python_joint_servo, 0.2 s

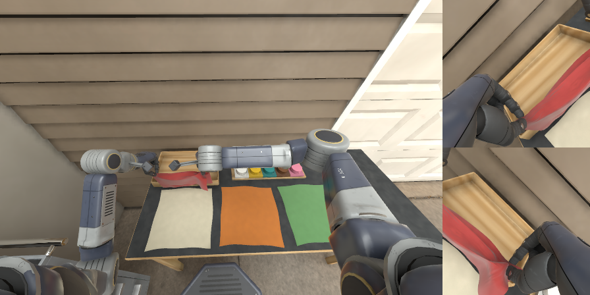R joints 10 81 -96 95 44 -75 81, 481 61 156, -1 3 -100, 98 20 0, 0, tips 16 38 123, 17 53 125, 7 45 63, -10 43 56, -22 41 51. L joints 52 29 -42 109 32 -92 -7, 482 261 157, 0 -3 -100, -98 22 0, 0, tips 16 -38 123, 18 -51 124, 7 -45 63, -10 -43 56, -22 -41 51. Torso joints 611. Base. Camera 115 -2 673, 70 -3 -72, -4 -100 0
right.servo_j([0.181, 1.421, -1.678, 1.662, 0.775, -1.307, 1.422])
right.gripper.move(0.000)
right.move_thumb(0.016, 0.038, 0.123)
right.move_index(0.017, 0.053, 0.125)
right.move_middle(0.007, 0.045, 0.063)
right.move_ring(-0.010, 0.043, 0.056)
right.move_little(-0.022, 0.041, 0.051)
left.servo_j([0.908, 0.507, -0.737, 1.908, 0.558, -1.610, -0.118])
left.gripper.move(0.000)
left.move_thumb(0.016, -0.038, 0.123)
left.move_index(0.018, -0.051, 0.124)
left.move_middle(0.007, -0.045, 0.063)
left.move_ring(-0.010, -0.043, 0.056)
left.move_little(-0.022, -0.041, 0.051)
torso.move(0.611)
base.move(0.000, 0.000, 0.000)

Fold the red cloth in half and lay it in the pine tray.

right.servo_j([0.185, 1.421, -1.677, 1.665, 0.775, -1.307, 1.420])
right.gripper.move(0.001)
right.move_thumb(0.016, 0.048, 0.119)
right.move_index(0.018, 0.042, 0.120)
right.move_middle(0.006, 0.044, 0.063)
right.move_little(-0.021, 0.041, 0.051)
left.servo_j([0.905, 0.508, -0.738, 1.909, 0.556, -1.611, -0.115])
left.move_thumb(0.016, -0.047, 0.120)
left.move_index(0.018, -0.043, 0.120)
